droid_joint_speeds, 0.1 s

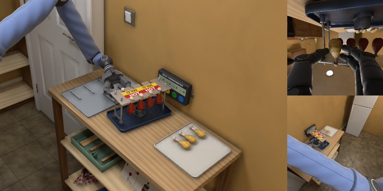R joints -54 142 -33 98 -83 31 167, 194 -903 121, -96 -25 -16, 24 -97 7, 33, tips 0 -29 177, 15 29 178, -15 25 177. Torso joints 578. Base. Camera -1177 -783 1103, 80 -14 -58, -12 -99 6

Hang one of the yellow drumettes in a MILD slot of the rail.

[-0.08, 0.10, 0.05, -0.02, 0.00, 0.05, -0.16, 0.75, 0.000, 0.000, 0.000, 0.000, 0.000, 0.000, 0.000, 0.000, 0.000, 0.002, 0.000, 0.000, 0.00]
